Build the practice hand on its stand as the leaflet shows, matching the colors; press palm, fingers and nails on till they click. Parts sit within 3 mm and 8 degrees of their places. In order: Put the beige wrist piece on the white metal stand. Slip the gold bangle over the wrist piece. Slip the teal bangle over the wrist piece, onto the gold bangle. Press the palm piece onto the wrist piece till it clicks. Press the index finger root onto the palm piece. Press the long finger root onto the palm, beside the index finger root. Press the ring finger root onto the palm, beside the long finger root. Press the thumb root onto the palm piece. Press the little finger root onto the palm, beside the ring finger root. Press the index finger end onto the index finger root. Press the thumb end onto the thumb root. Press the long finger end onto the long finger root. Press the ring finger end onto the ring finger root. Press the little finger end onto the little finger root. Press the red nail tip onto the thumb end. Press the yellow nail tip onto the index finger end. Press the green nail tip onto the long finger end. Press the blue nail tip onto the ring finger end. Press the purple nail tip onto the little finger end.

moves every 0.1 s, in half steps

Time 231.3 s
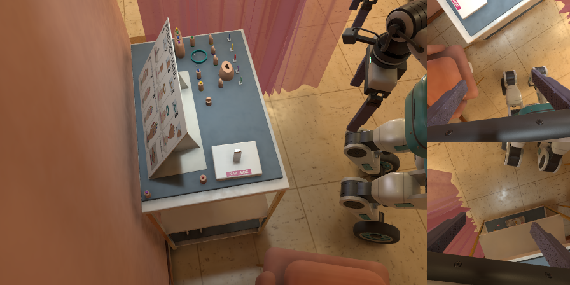C563 R616691453500600500474500403128e674635500 L591671359500600500526500597128e629619296

hold
B504500505
B514500517
B527501532
R494502499 L496502499 B539502547
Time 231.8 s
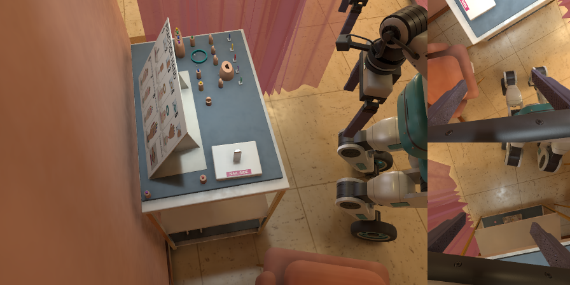C563 R604690449500600500481500402128e662635500 L585671353500600500519500598128e628619294

B549502558
B555503565
B557503567
R500500498 L500502498 B555504566
B550503561
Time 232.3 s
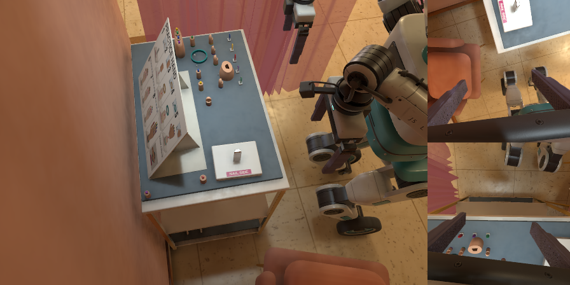C563 R559691426500600500506500400128e604635491 L565672330500600500494500600128e622619283

B542502551
B531501538
B518501523
R503498503 B506501510
L501498502 B503500510
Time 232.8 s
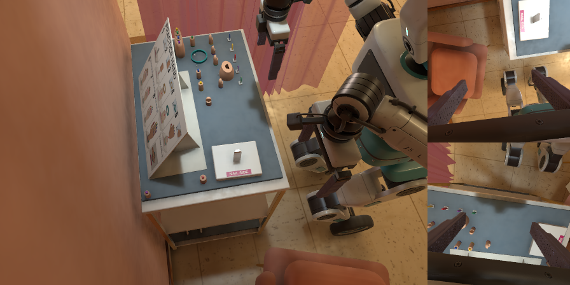C563 R544691414500600500517500401128e576635481 L560672318500600500483500599128e620620276

B506500523
L498500499 B512500539
B517501552
R499500497 L501500498 B520501562
B521501568
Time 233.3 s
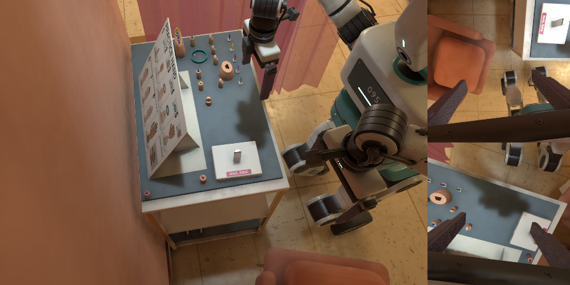C563 R533690395500600500532500405128e555635466 L564671303500600500468500595128e631619272

R501500498 B521501570
B521501568
B519501563
B517501555
B514501544
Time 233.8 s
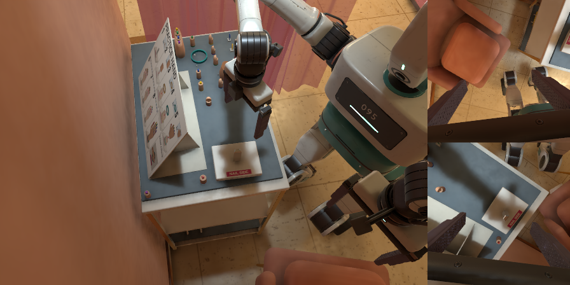C563 R523690361500600500556500417128e527635437 L577671280500600500444500583128e649620267

B509500531
R500500503 B504500515
R500500506 L500498503
hold
hold
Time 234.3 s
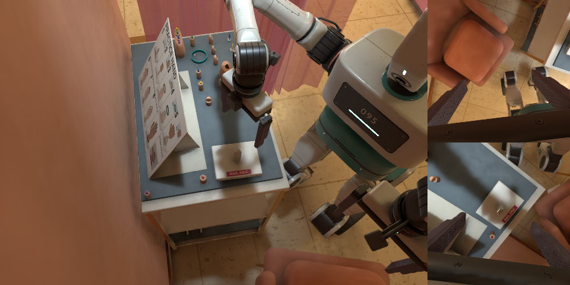C563 R522691356500600500559500419128e521635430 L580671277500600500441500581128e653619267

hold
hold
E491500
E470501
E438503
E406505
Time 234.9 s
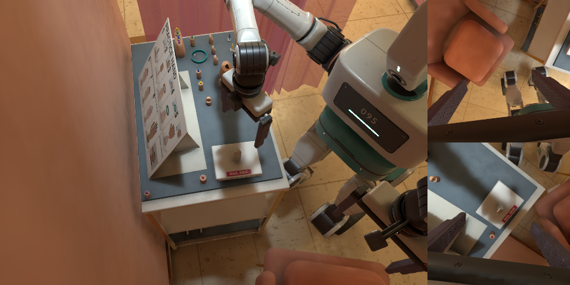C563 R522691356500600500559500419128e521635430 L580671277500600500441500581128e652619267

E380506
E363507
E358507
E365507
E385506
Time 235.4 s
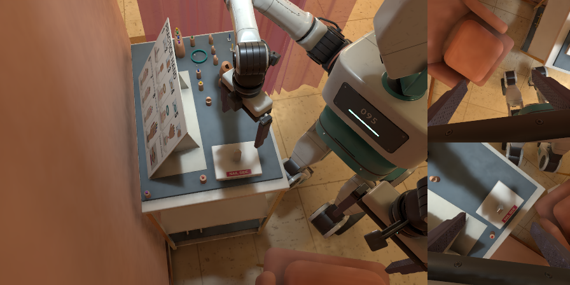C563 R522691356500600500559500419128e521635430 L580671277500600500441500581128e652619267

E414504
E449502
hold
hold
hold
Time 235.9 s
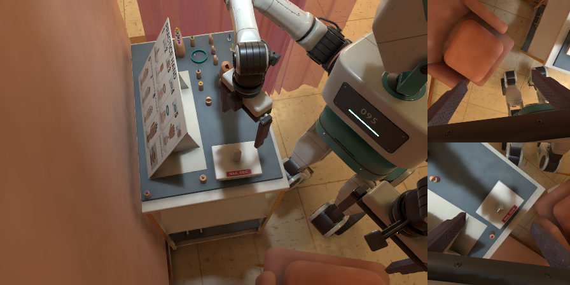C563 R522691356500600500559500419128e521635430 L580671277500600500441500581128e652619267

hold
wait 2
R492494508
R483484516500504500500
R472472525498518501500
R463464534496536502500
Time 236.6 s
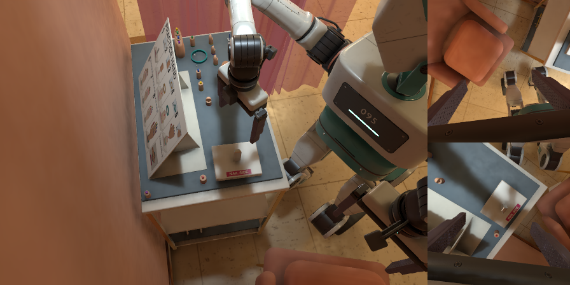C563 R519687359500600499554500416128e522635433 L580671277500600500441500581128e652619267

R456460539496556502500
R456462539495572502500e517492534
R457464536494578501500e519490533
R457464536494578501500e517494528
R456466535494578501500e515496524
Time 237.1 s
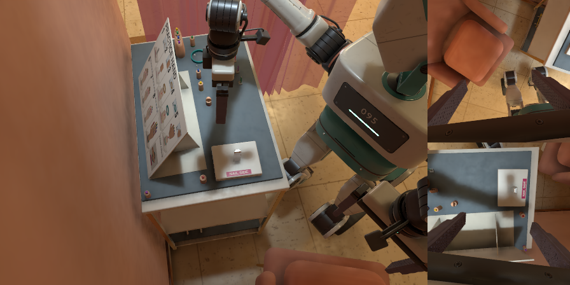C563 R507677370497600495491494401128e526634442 L580671277500600500441500581128e653619267

R454468535491578500500e512496523
R454468534490578498500e511496519
R454470534490578498500e511496515
R451472533489578496500e511494510
R449472533489578496500
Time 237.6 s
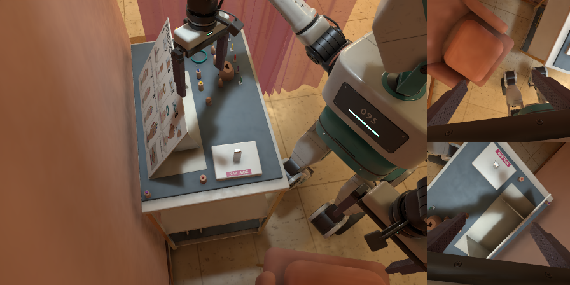C563 R493668379494599489425488435128e529633447 L580671277500600500441500581128e653619267

R449472533489576496500
R449472533489576494500
R448474532488578492500
R448476532488576492500
R446476532488576492500
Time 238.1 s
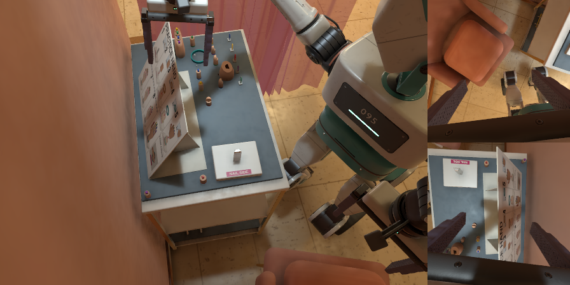C563 R479660388490598483401491505128e530632447 L580671277500600500441500581128e652619267

R444478531488574492500
R442478532490560491500
R442480532491544495500
R453486523496524500500
R470490516
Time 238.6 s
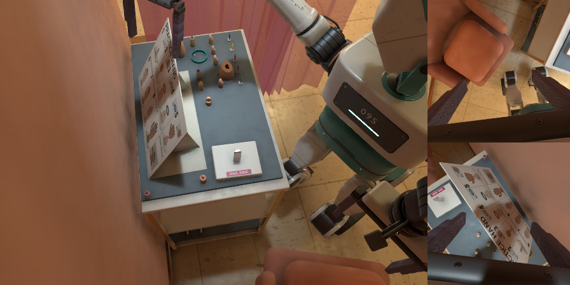C563 R464655397488597479415500553128e528630440 L580671277500600500441500581128e652619267

R485494506
R496498502
R500500500500500500500
hold
hold
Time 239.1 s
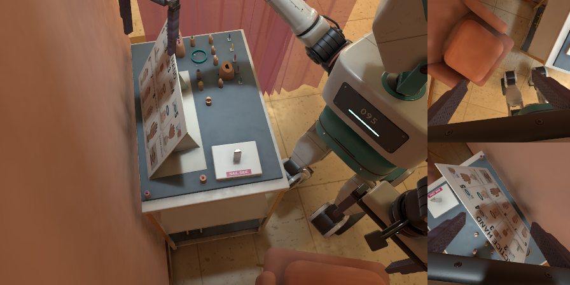C563 R462654398487597480416500554128e527630438 L580671277500600500441500581128e652619267

R512506493
R527512486
R549522476
R569532463
R587542455e504532553
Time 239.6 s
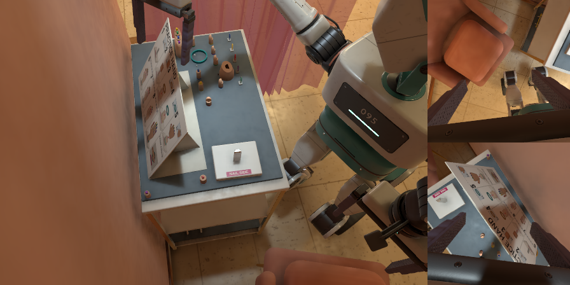C563 R473659392487597480416499553128e530633448 L580671277500600500441500581128e652619267

R599548452
R604556454
R604560459499500498460e495536528
R601566466500500496460
R597576481501502493460
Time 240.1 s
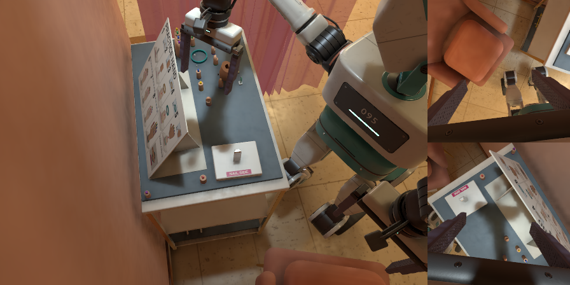C563 R500675380486597481416499554115e530642458 L580671277500600500441500581128e652619267

R583586509505506491460e496550530
R562592542507510490478
R534588572507510490500
R513578595509510490500
R500572605509510490500
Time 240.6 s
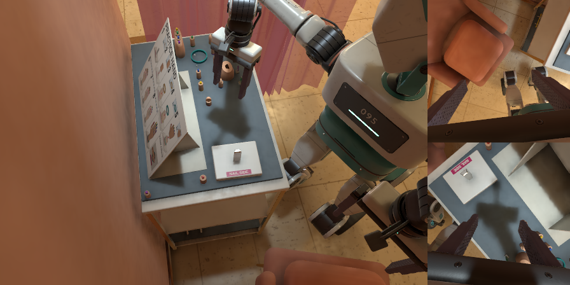C563 R514698394491599487421501561072e532662470 L580671277500600500441500581128e652620267

R492564606509510492500
R494544581508508494500
R497526552507506497500
R495520539505504498500e520520515
R496520537505504498500e525510517 Le500498500
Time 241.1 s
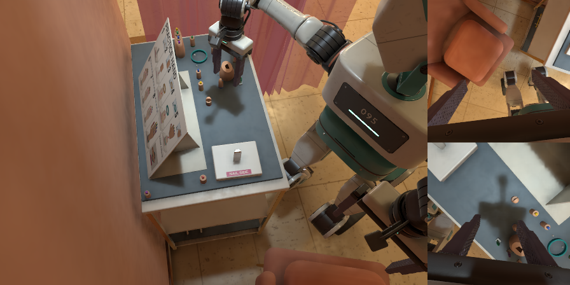C563 R513710414496600493425502566072e540681479 L580671277500600500441500581128e653619267

R497520538505504498500e526506519
R497520538504504498500e530508519
R499534562505506496500e549516527
R504552592508508494500e575524537
R508558597507508497500e589518537
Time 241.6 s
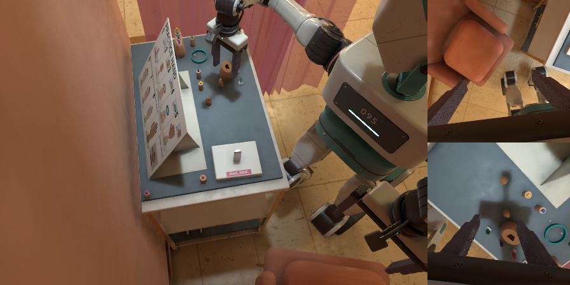C563 R513719430499600498429501570072e553685486 L580671277500600500441500581128e653619267

R511554585505506498500e589498533
R509542560e569482522
R506528534e548480514
R505514515e525490507
hold
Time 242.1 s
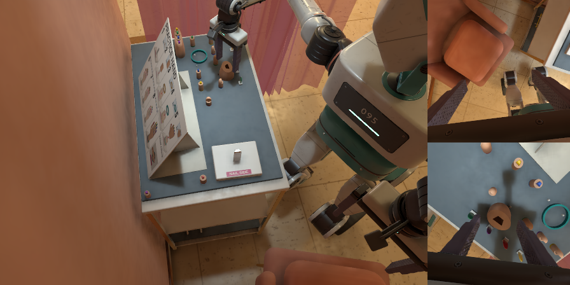C563 R515729445500600500431500572072e569683492 L580671277500600500441500581128e653619267

hold
R497514499e503488501
R497530499e513480505
R500546500
R500558500
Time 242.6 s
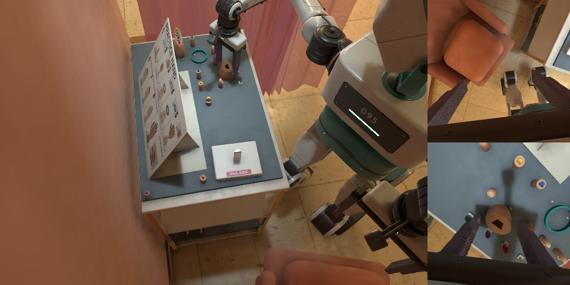C563 R515735444500600500431500572072e571680492 L580671277500600500441500581128e653619267

R500550500
R500530500501500502470
R500514500
hold
hold
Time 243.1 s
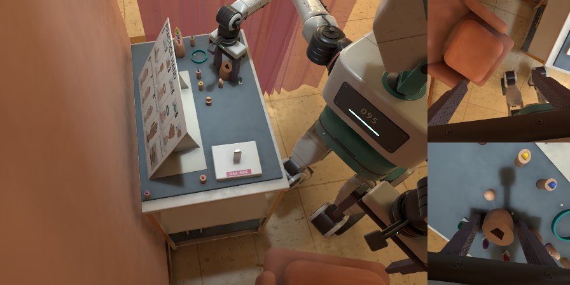C563 R515743444500600501431499572071e572679493 L580671277500600500441500581128e653619267

hold
hold
R500496500
R500486500
R501470497
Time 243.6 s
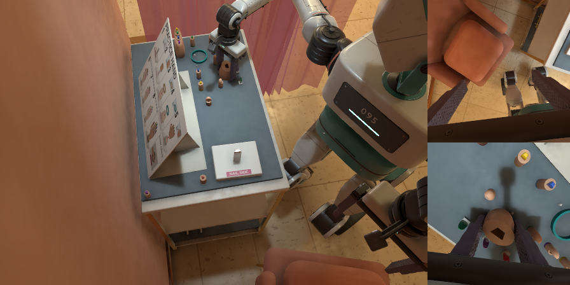C563 R515742445500600501431499572055e572679493 L580671277500600500441500581128e653619267

R501446487500496500500e481506495
R502428471500490500500e467494495
R505436437500478500500e440480487
R507458403499470498500
R505492386499466498500
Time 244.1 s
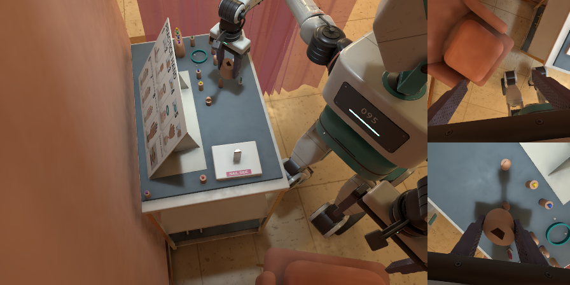C563 R516727431499600500421499561055e559677489 L580671277500600500441500581128e653619267

R503518383499464498500
R502534381500464500500
R499538384498466501500
R500538395497472499500
R498534411497480499500
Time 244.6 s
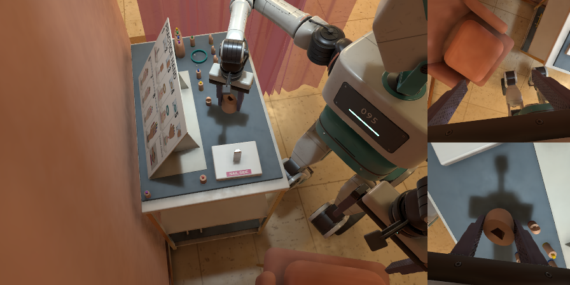C563 R516735399500600501405500533055e531677472 L580671277500600500441500581128e653619267

R498526440498490501500
R498516466
R500508485
hold
hold
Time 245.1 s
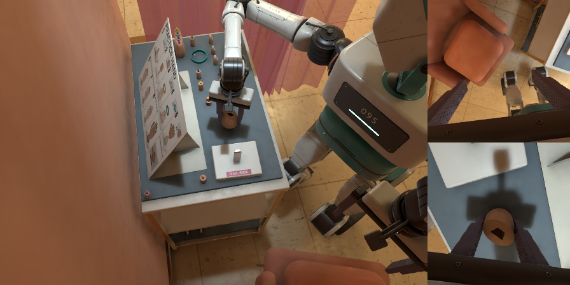C563 R516739390500600500404500528055e524678464 L580671277500600500441500581128e653619267

hold
hold
hold
R500508500
R500514500
R500518500
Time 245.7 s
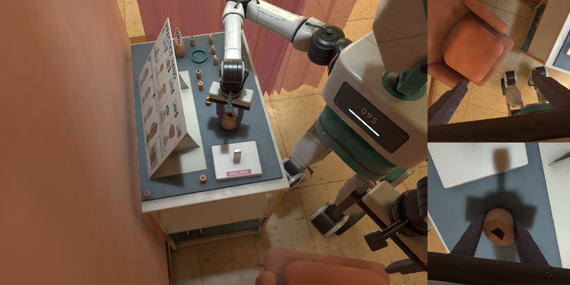C563 R516741390500600500404500528055e524678464 L580671277500600500441500581128e653619267

R500516500
R500510500
hold
hold
R500500500500500500511
hold
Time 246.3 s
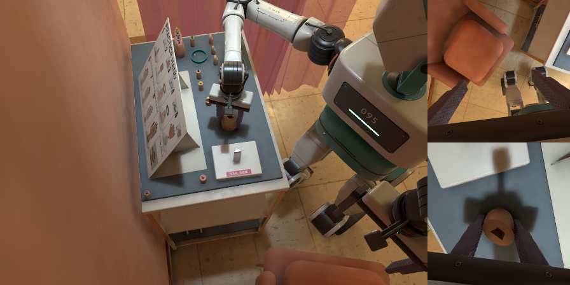C563 R516743390500600500404500528055e524679464 L580671277500600500441500581128e653619267

hold
hold
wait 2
R500494500
R500484500
R500470500
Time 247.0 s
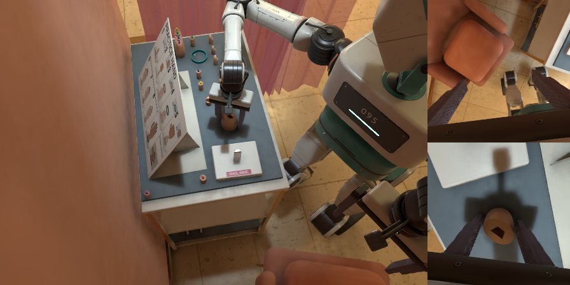C563 R516741390500600500404500528066e524679464 L580671277500600500441500581128e653619267

R501456502504500498500
R500450504509500496500
R501450508515500495500
R501456506520500496506
R499466498524500494500
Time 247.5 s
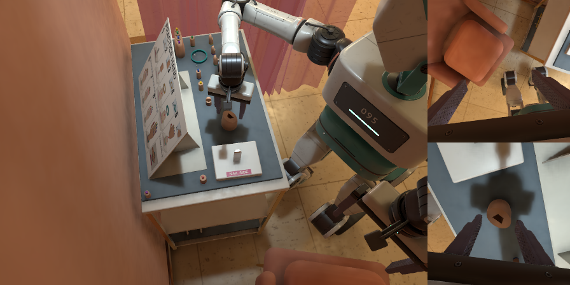C563 R516729391503599511404500528066e519676458 L580671277500600500441500581128e653619267

R500486496519500494500e474488450
R499508498512500497500
R501514502
R501510502
hold
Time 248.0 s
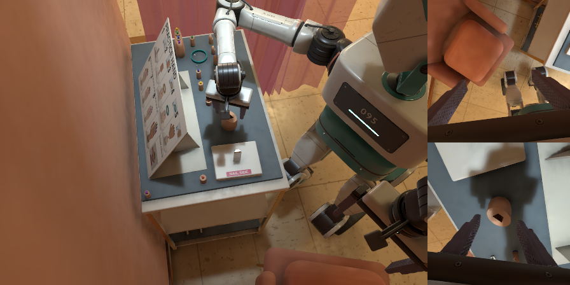C563 R516728391506598520404500528072e516675451 L580671277500600500441500581128e652619267

hold
hold
R499512498
R499528498499500498500
R500548500
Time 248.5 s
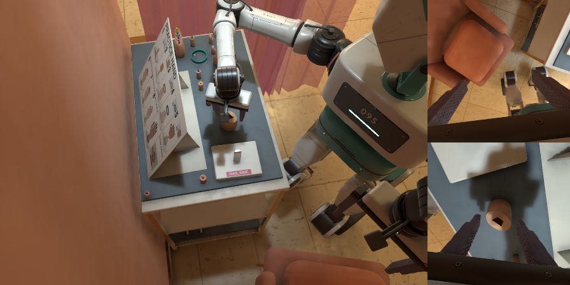C563 R516733391506598520404500528072e516676451 L580671277500600500441500581128e652619267

R501558502
R500548500
R499530498498500501470
R500514500
hold
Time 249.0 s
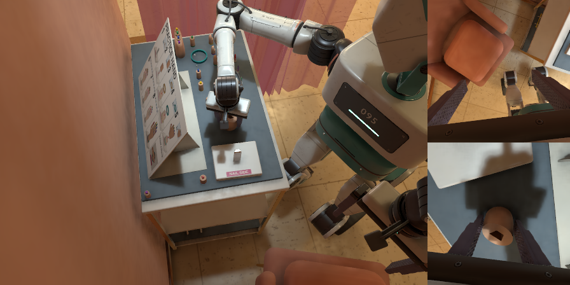C563 R516742391506598520404500528055e516680453 L580671277500600500441500581128e652619267

hold
R500498500
R500488500
R501476497500502500500
R504460485499516503500
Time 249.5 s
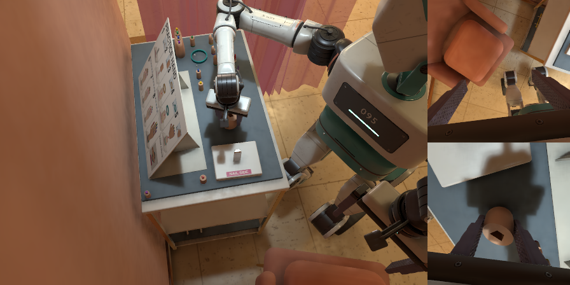C563 R517739390506598519405500531055e516679453 L580671277500600500441500581128e652619267

R506448473498534505500
R509450470496556506500
R509456470493570510500
R509458470492576508500
R507460466493578505500e498480495
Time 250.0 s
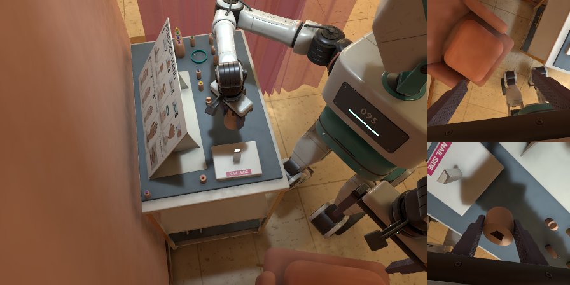C563 R519726382508599509439498579055e515676449 L580671277500600500441500581128e652619267

R506462464495580502500
R507462462495580502500
R506464460494580501500
R506468458495580498500
R506472454496580495500
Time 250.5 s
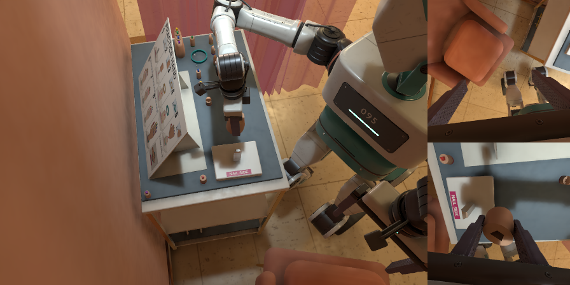C563 R520716371511599497512502599055e513671445 L580671277500600500441500581128e652619267

R505476452495578493500
R504486450496578491500e495486485
R502494449496578491500
R501506447496568491500
R501514452496554491500
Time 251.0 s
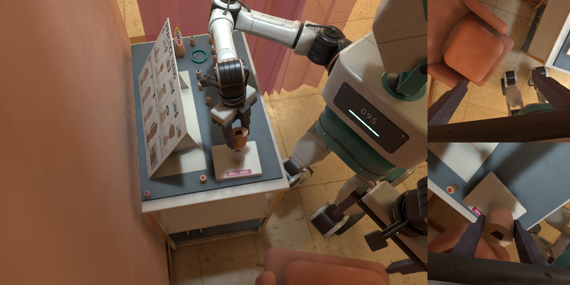C563 R521714357513598485573501568055e512668440 L580671277500600500441500581128e652619267

R500518465499532494500
R499518478499512498500
R500510489
R501502497500500500500
R500500500
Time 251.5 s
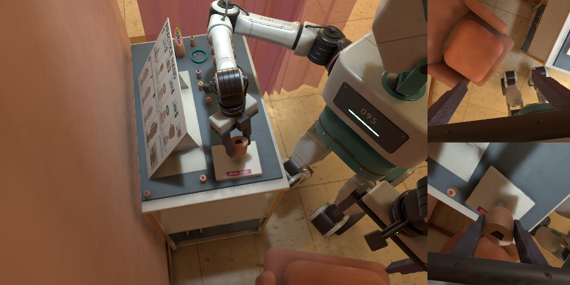C563 R521717352513598484579500561055e510669436 L580671277500600500441500581128e652619267

hold
hold
hold
R500508500
R501516502498500501500
R501520502
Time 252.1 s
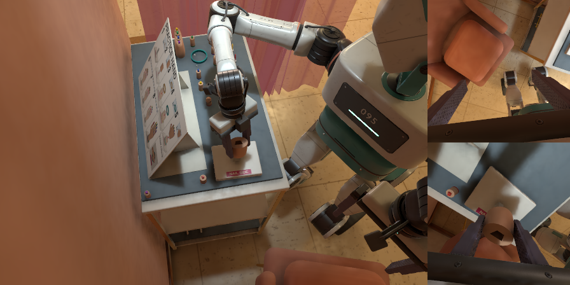C563 R521720353512598483579501561055e511670437 L580671277500600500441500581128e652619267

R500524500
R500536500
R500546500
R500552500
R500552500
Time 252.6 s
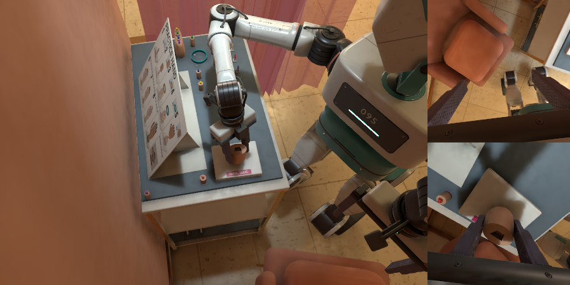C563 R521732352513598483579500561055e511675438 L580671277500600500441500581128e652619267

R500540500
R500526500
R500512500
hold
hold
R500502500500500500510
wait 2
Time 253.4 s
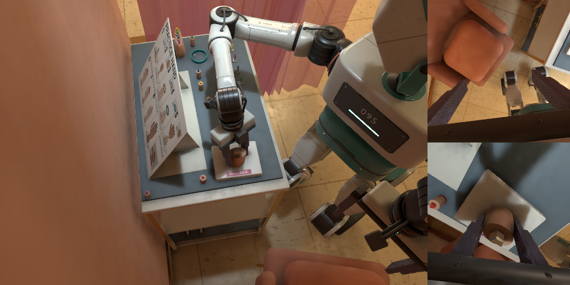C563 R521737352512598483579501561055e511677439 L580671277500600500441500581128e652619267

hold
hold
hold
R500492500
R498478501
